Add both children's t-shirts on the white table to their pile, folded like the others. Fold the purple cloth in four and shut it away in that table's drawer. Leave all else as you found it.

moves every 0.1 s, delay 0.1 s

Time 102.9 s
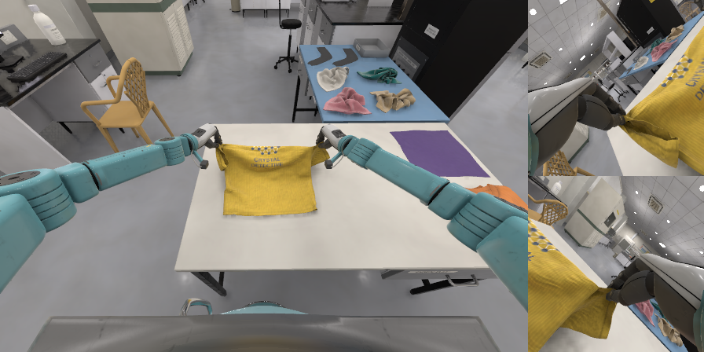C551 R553625393487588547477452584000t515540625i521550626m505548625e595575287 L456625393519587545466549420000t514460625i522450626m505451624e405568294 E500552

R500525513 L500525514
R500522509501501500500 L500522510
R500516506 L499516506
R500509503 L499509502
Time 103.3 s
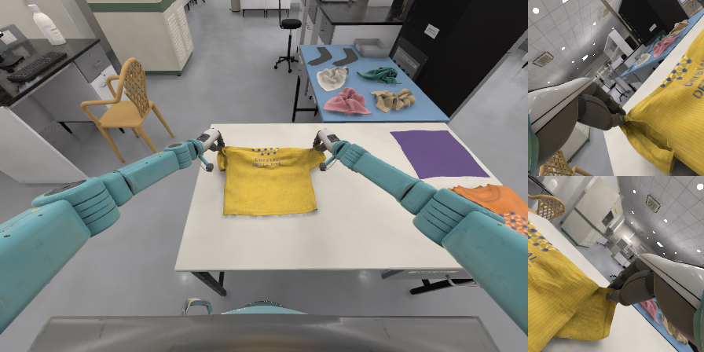C551 R552634399487587548479450584000t515540625i521550626m505548625e583579291 L456634399519586547468550420000t514460625i522450626m505451624e419575295 E500552

hold
hold
hold
hold
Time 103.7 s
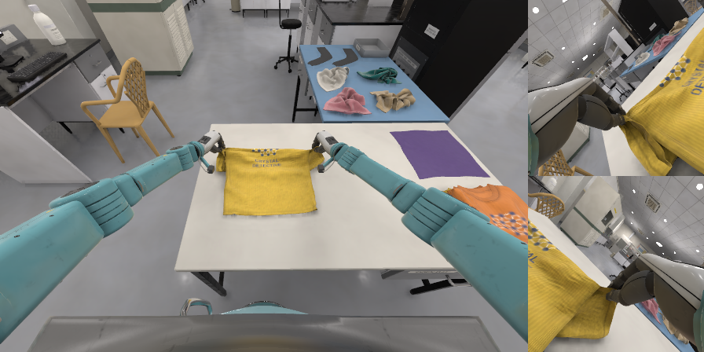C551 R552637399488586549479450584000t515540625i521550626m505548625e580579292 L456637399519586547468550420000t514460625i522450626m505451624e423576296 E500552

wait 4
Lm500509495
Rt504530485i498482491m500492495 Lt505470486i497519491m500505497
Rt502510495i499499498m499506499 Lt502491495i499502497m500493500
Rt500489499i500515501m500515500 Lt501511499i499486500m501483501
Rt501484500i500519500m501519500 Lt501516500i499482501m501485501
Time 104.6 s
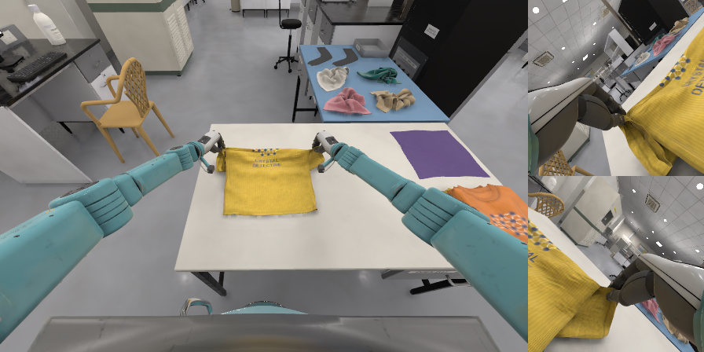C551 R552637399488586549479450584000t515540625i521551626m503549625e580579292 L456637399519586547468550420000t514460625i522449626m503450623e423576296 E500552

Rt501481500i500519499m501518500 Lt502520501i499480500m501484502
Rt500489500i500509499m500510500 Lt501511500i500490499m500492501
Rt500497500i500502500m500503500 Lt500503500i500497499
Li500501500
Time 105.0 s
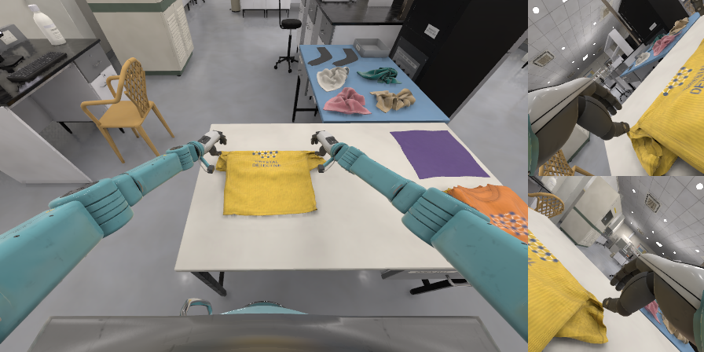C551 R552637399488586549479450584031t515524624i521570625m504570625e580579292 L456637399519586547468550420031t515477624i521430625m504431625e423576296 E500552

hold
hold
Lm500501500
R501496500t500495500i500505500m500505500 L499496500t500505500i500495500m500495500
R504488500499499499500t500490500i500510500m500510500 L497488500499500501500t500510500i500490500m500490500
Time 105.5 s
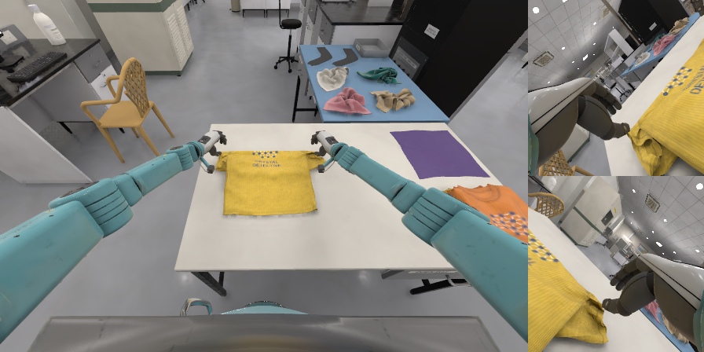C551 R552637399488586549479450584030t515524624i521569625m504569625e580579292 L456637399519586547468550420031t515476624i521430625m504430625e423576296 E500552

R507478498498498499500 L494478498498500501500t500509500m500491500
R510468494496498499500 L491468494496500502500
R510468486493497498500 L492468486493500502500
R505479475490497497500e537461500 L496480474490499503500
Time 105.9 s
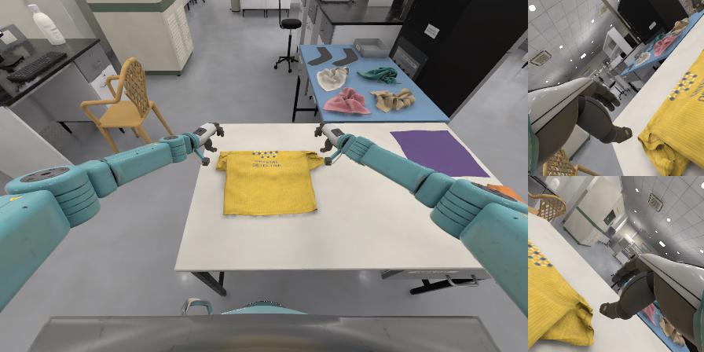C551 R556626398488588545477453585049t515515624i521579625m504579625e590573292 L453626398517588544467547418049t515485624i521421625m504421625e412568297 E500552

R499494466488497497500 L502494464488499504500e478456505
R495500462488497497500 L507501459488499505500
R493502462489497497500 L510503458490499504500
R491502462491497497500 L513503458491500503500
